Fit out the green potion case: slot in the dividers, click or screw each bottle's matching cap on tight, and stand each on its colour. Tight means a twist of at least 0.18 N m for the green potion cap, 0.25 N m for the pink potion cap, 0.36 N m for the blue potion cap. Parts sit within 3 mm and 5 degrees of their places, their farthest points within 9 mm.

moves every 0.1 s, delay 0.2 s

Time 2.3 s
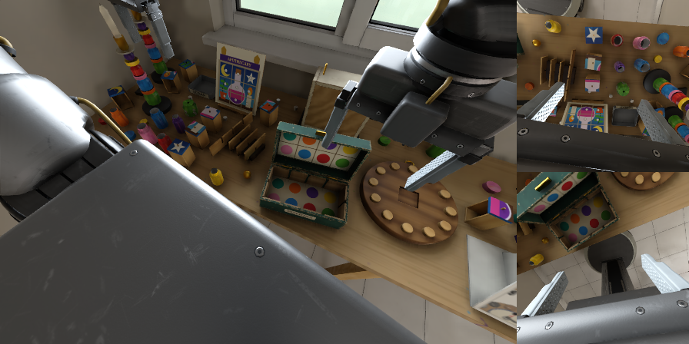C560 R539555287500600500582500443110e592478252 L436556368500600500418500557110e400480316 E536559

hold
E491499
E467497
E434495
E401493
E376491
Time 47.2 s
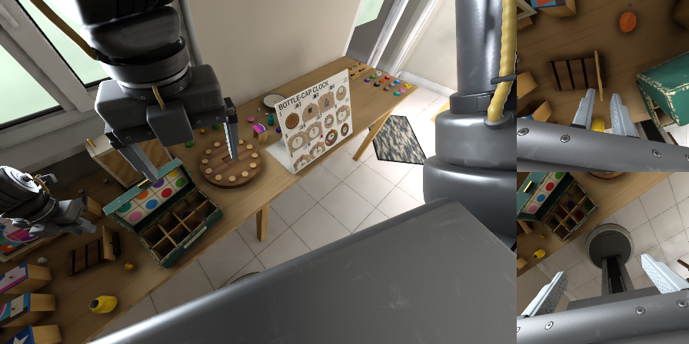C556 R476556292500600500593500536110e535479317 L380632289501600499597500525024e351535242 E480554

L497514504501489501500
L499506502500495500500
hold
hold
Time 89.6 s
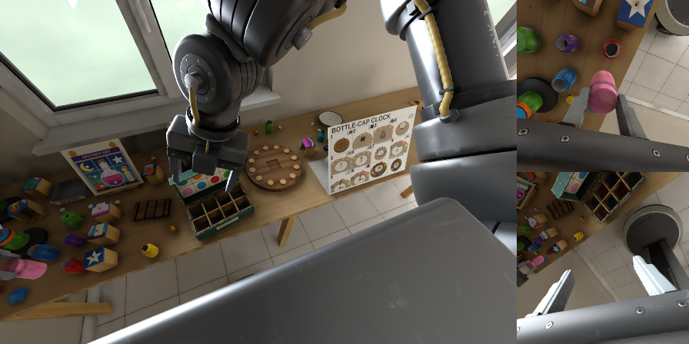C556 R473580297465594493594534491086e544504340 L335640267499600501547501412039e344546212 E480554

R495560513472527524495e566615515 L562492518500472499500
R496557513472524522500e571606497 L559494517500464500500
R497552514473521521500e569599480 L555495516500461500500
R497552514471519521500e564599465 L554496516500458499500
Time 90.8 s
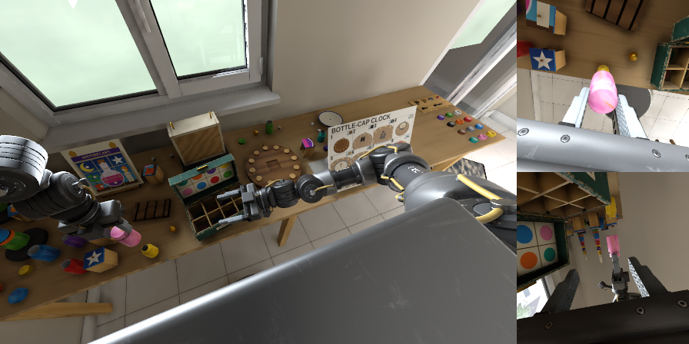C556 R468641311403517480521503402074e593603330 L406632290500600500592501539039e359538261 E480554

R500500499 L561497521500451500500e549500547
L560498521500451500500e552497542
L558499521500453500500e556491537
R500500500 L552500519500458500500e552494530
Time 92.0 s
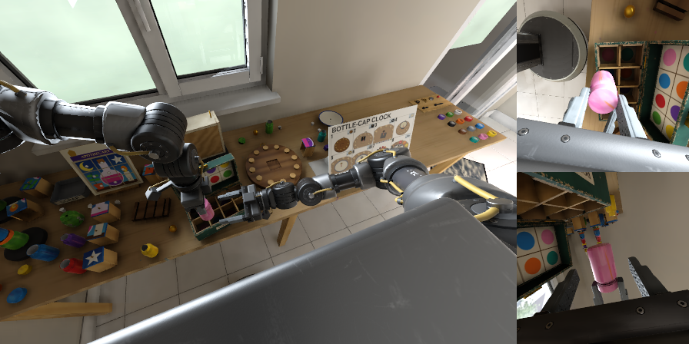C556 R468642311403514481520500402074e593604329 L457631310500600500473500596039e404536298 E480554

hold
hold
L499500500
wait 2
R499500500
R493501499
R485502498500500499500
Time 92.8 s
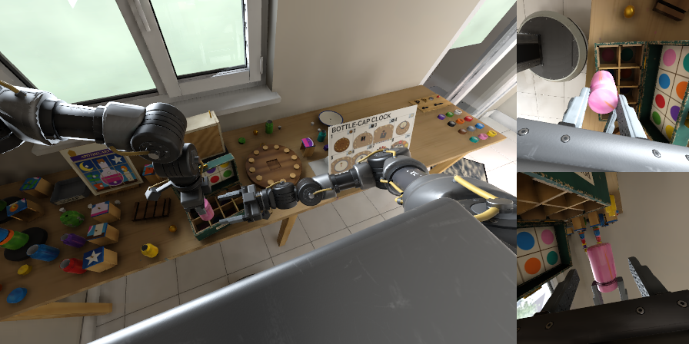C556 R468642311403514481520500402074e593604329 L457631310500600500473500596039e404536298 E480554

R476503497
R471503496
R472504496
R477503496500500499500
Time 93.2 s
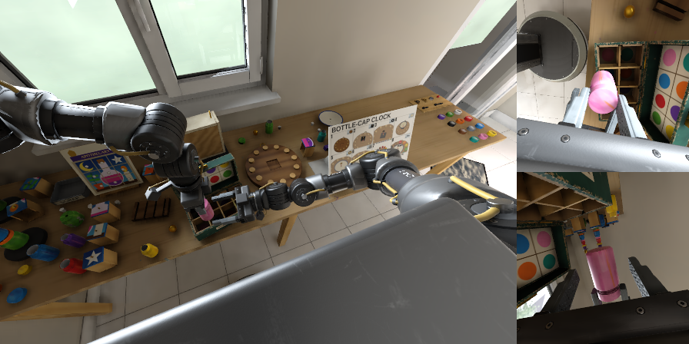C556 R461643310403515480520500402074e588606329 L457631310500600500473500596039e403536298 E480554

R482502497
R487501498
R493501499
R497501499
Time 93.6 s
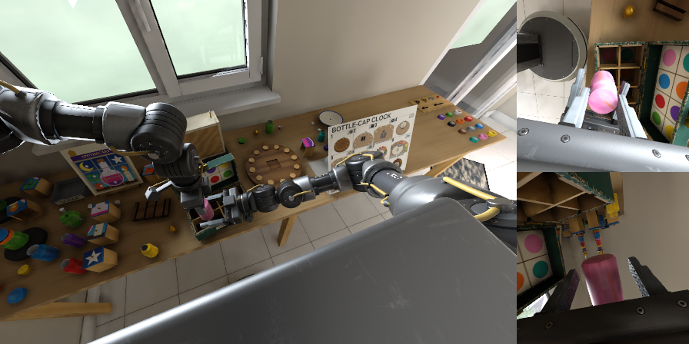C556 R452644309403515480520500402074e579609330 L457631310500600500473500596039e404536298 E480554

hold
R500500499500500500460
R501500500500500500460
R500500500500500500460
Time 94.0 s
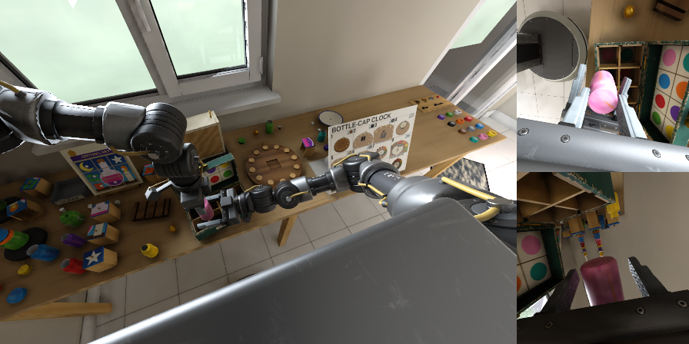C556 R451644308403515480520500402074e577610329 L457631310500600500473500596039e404536298 E480554

R500500500500500500460
R500500500500500500460
R500500499500500500490
R500500499500500500490
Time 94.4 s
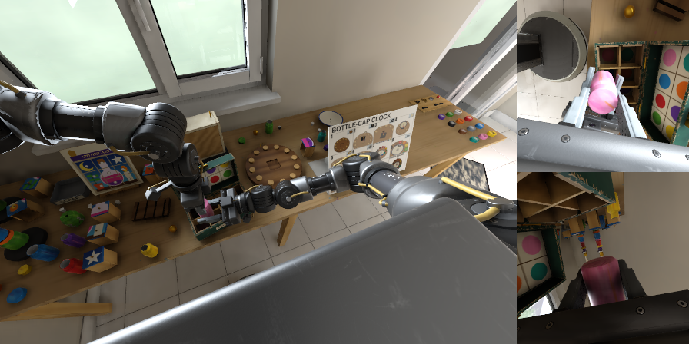C556 R451644308403515480520500402042e577610329 L457631310500600499473500596039e404536298 E480554

R500499499500500500490
hold
hold
R500500500
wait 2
L500500500500510500500
L500500500501521500500
L500500500501536500500
L500500500501547500500
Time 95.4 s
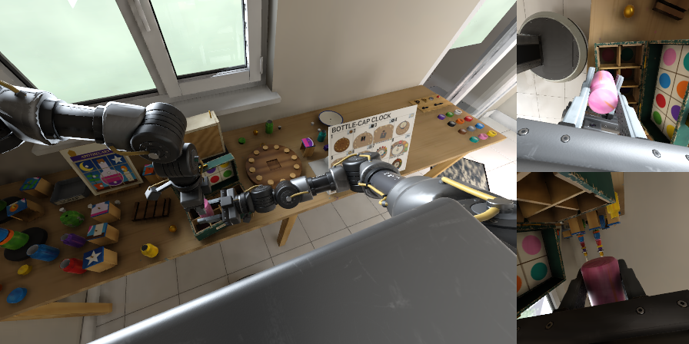C556 R451644309403515481520500402042e577610329 L457631310500600499481501598039e404536298 E480554

L500500500501553500500e503491500
L500500500501555500500
L500500500501555500500
L500500500502555500500
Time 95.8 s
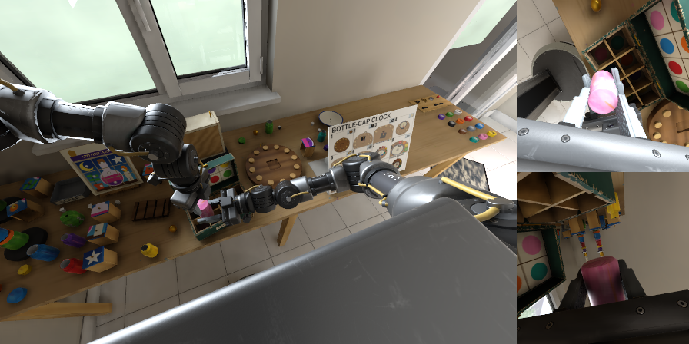C556 R451644308403515481520500402042e577610329 L457631310500600500536500593039e404534298 E480554

L499500500502555500500e502492499
L499500500502555500500
L500500500502555500500
L500500500501555500500e502492499
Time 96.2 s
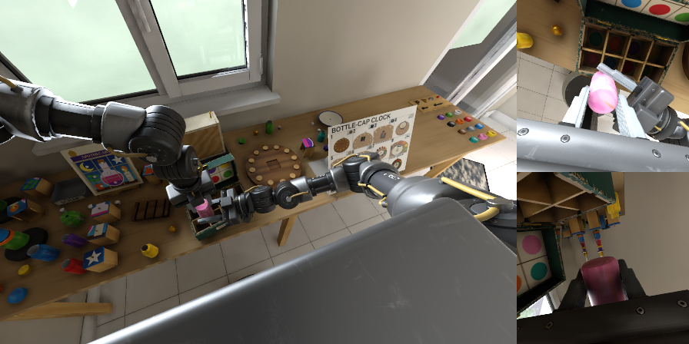C556 R451645308403516481520500402042e577610329 L457632310501600501591499542039e405532298 E480554

L500500500501555500500
L500500501502555500500
L500500500502555500500
L499500500502555500500e504492499
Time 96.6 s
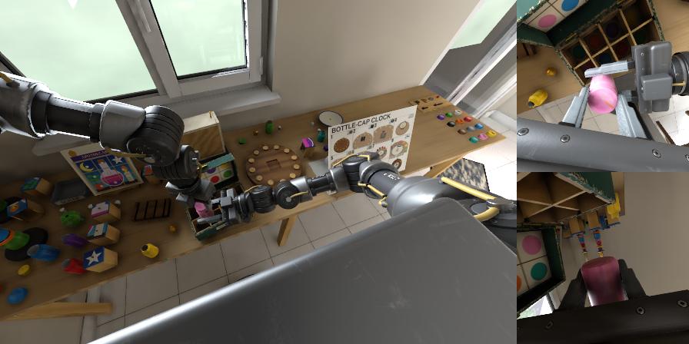C556 R451645309403516481520500402042e577610329 L457632310502600501595499467039e406529297 E480554

L499500500502555500500
L500500500502556500500
L500500501501556500500
L500500501501553500500e506492500
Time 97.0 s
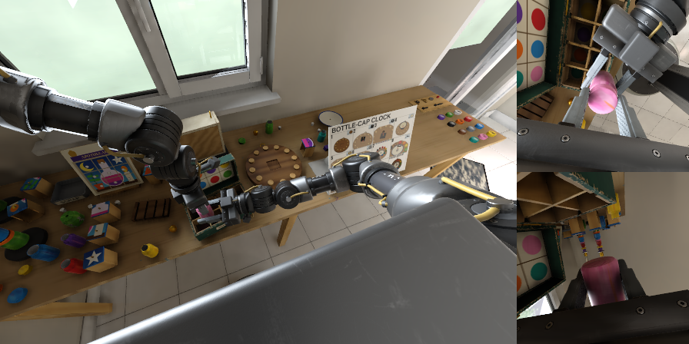C556 R451645309403516481520500402042e577610329 L457632310503600501546499411039e407526297 E480554

L500500500502543500500
L500500500502533500500
L500500499501521500500
L500500500501511500500
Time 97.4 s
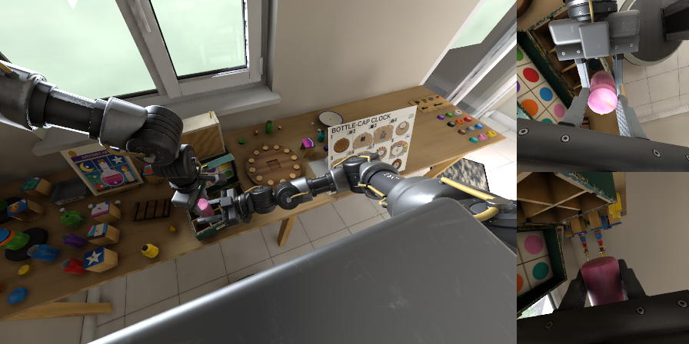C556 R451645309403516483517500401042e577611328 L457632310503600500474501403040e409523297 E480554

R500500499500497500500
L500500500500503500500
hold
L500500499500503500500
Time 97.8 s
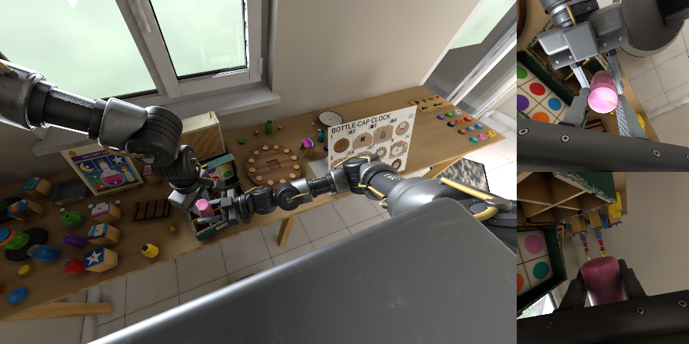C556 R451645309403515483518500402042e577611328 L457632310503600500463501407039e409523297 E480554

hold
R500499499500497500522
L500500500
hold
hold
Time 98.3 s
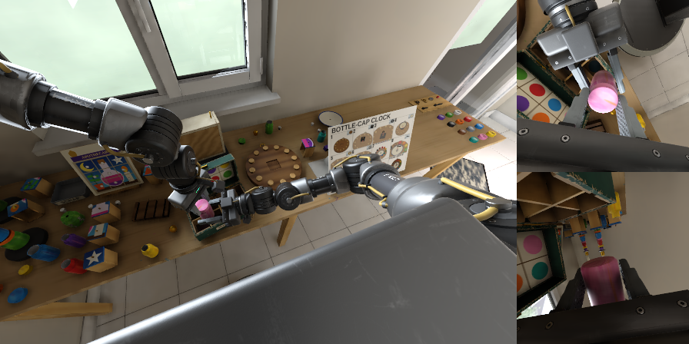C556 R451645308403515482519500402055e577611329 L457632310503600500461501408039e409523297 E480554

R504500500 L500499500500499500500
R510499501
R520497503 L500500500500499500500
R529495506
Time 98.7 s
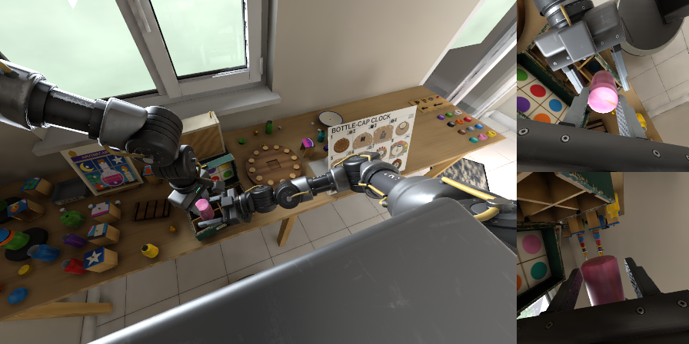C556 R452645309403515480520500402064e577610329 L457632310503600500460501408039e409523297 E480554

R535495507e531486501
R536495507e532485500
R530495505e527487499 L497503499500496500500
R521496503e519490498 L492510499499490501500
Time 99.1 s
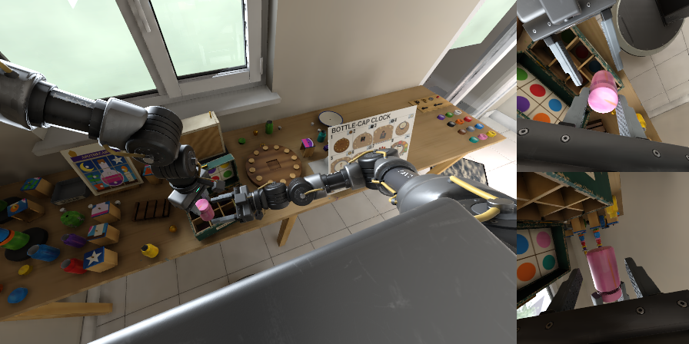C556 R464643311403516480520500402064e587606330 L457632310503600500461501408039e409523297 E480554

R512498502 L485519498499483501500
L478526499500476501500
L478527499501475500500
L484523499500480500500
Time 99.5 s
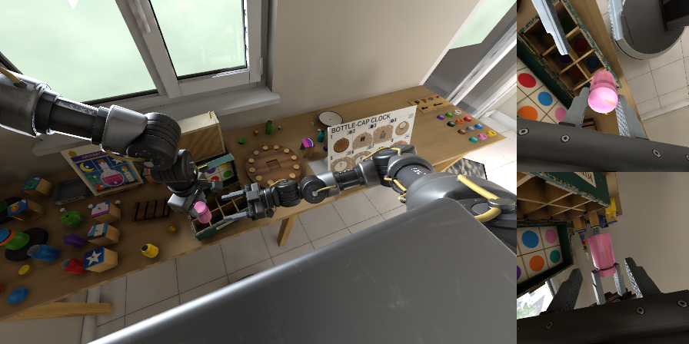C556 R471642313403515480520500402064e595602329 L453637309502600499477500403039e407526297 E480554

L491514499500488500500
Le494509499
R501499500 L500501500
L501500500500500500500
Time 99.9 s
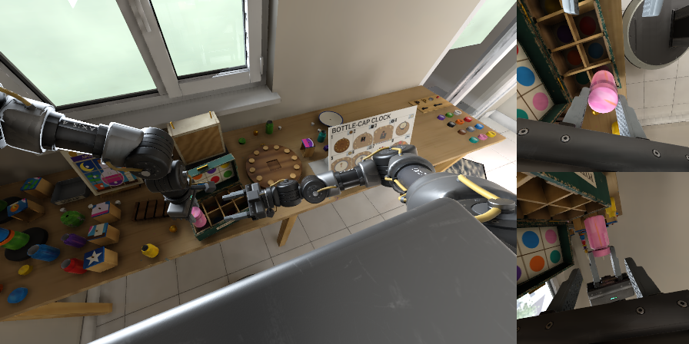C556 R472642313403515480520500402064e596602329 L447645309502600500501500400039e402535297 E480554

hold
L499501500
L499509500501500501500
L499519500e499522502
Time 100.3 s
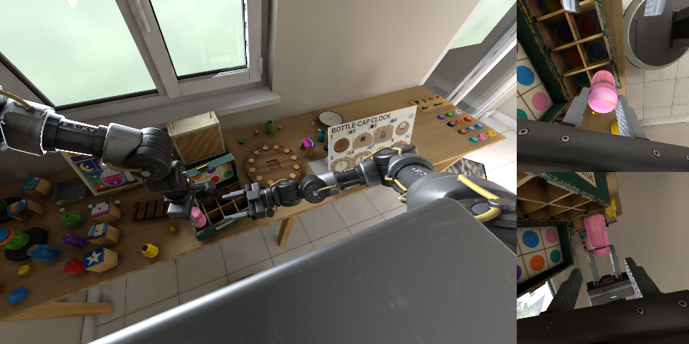C556 R472641313403515480520500402064e596602329 L447645309502600500502500400039e401536297 E480554

L500527500e498532502
L500530500e497533501
L499529500
L500524499
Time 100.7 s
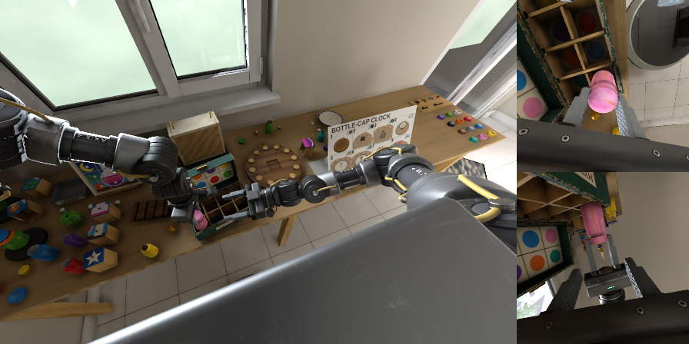C556 R472641313403515480520500402064e596602329 L447655309501600500502500400039e400547297 E480554

L500517500
L501511500e499513499
Le496509498
L500502500
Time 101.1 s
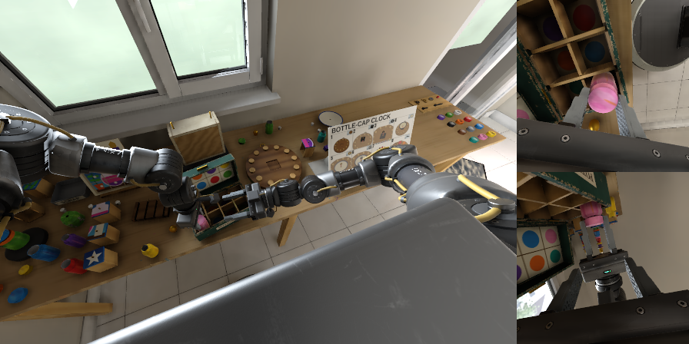C556 R472641313403515480520500402064e596602329 L447663309501600501502501400039e401553298 E480554

hold
hold
L499501500500499501510
L499501500500499501508
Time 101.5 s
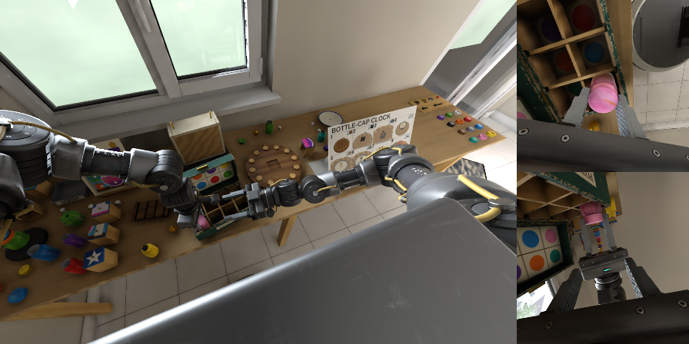C556 R472641313403515480520500402064e596602329 L447663309501600501502501400039e400555297 E480554

L499501500500500500500
L500501500
L500498500
L500491500
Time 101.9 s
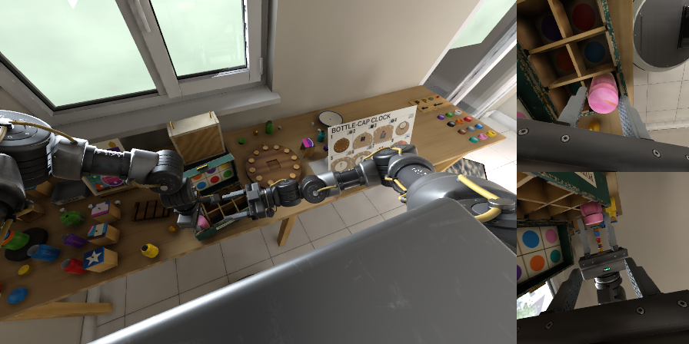C556 R472641313403515480520500402064e596602329 L447664309501600501502501400047e400555297 E480554

L500481500
L497472499500499500500
L492469496500497500500
L479474491500492500500
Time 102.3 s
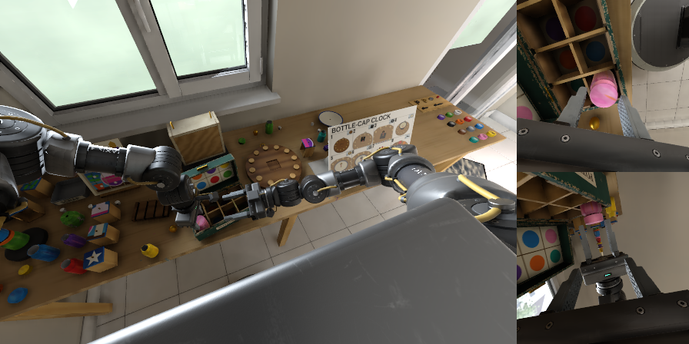C556 R472641313403515480520500402064e596602329 L447659309501600501502501400047e399553297 E480554

L466481486500487500503
L453490482499483500500
L444495478499481500504e453493467
L440500476500479500500e448500459
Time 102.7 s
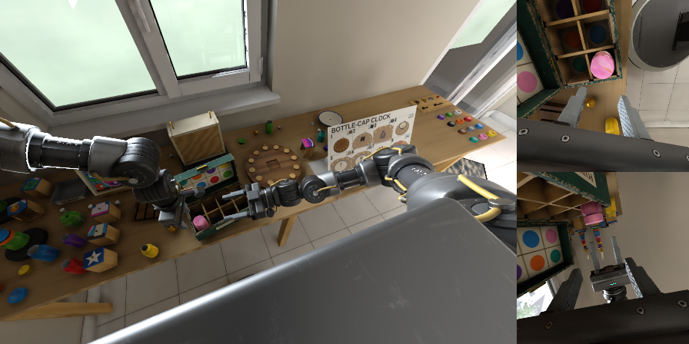C556 R471641313403515480520500402064e595602329 L437649305501600501515501401048e390544292 E480554

L440501476500479500500e447508452
L441503476500479500500e450509448
L440505476499479500503e455509445
L441506476499479500500e459512441
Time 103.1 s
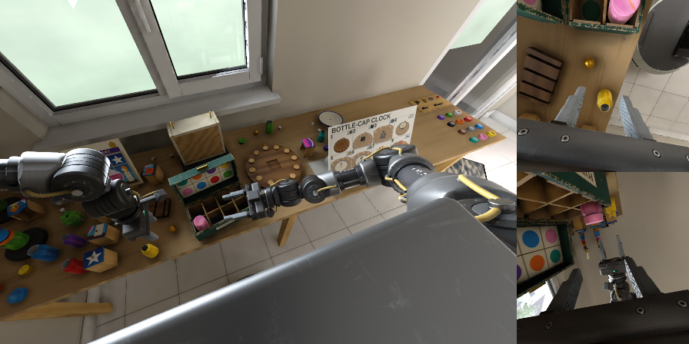C556 R472641313403515480520500402064e596602329 L410649294501600501546501411051e365545270 E480554

L440506476499479500500e465513441
L440505476500479501500e471507442
L440505476500479501503e478502446
L440505476500479501500e482501448
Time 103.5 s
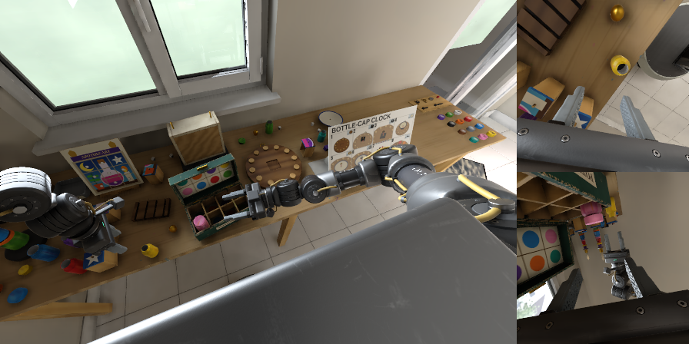C556 R472641313403515480520500402064e596602329 L390651285501600500567499426054e354548252 E480554

L441505477500479500500e487504451
L441505477500479500500e490506454
L441505477500479500500e493505460
L440506477500479501500e496503466
